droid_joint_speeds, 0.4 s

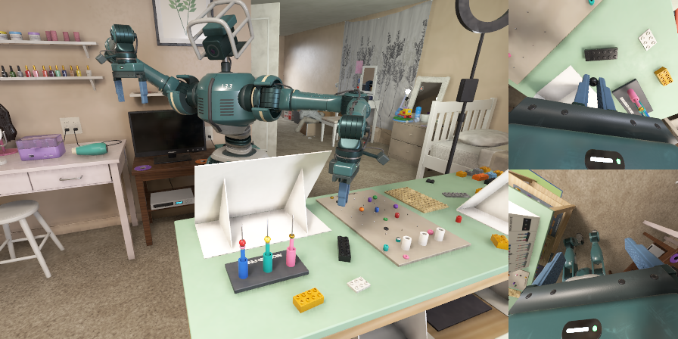R joints 138 43 -108 106 -53 97 -120, 377 -177 404, 0 0 -100, 0 -100 0, 110. L joints 102 95 -106 91 89 -86 -97, 341 578 154, 0 0 -100, 100 -6 0, 15. Torso joints 396. Base. Camera 1072 675 504, -83 -43 -35, -46 89 -1

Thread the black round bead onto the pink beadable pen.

[0.00, 0.00, 0.00, 0.00, 0.00, 0.00, 0.00, 0.00, 0.13, -0.61, -0.09, -0.24, 0.15, -0.04, -0.10, 1.00, 0.001, 0.000, 0.000, 0.000]
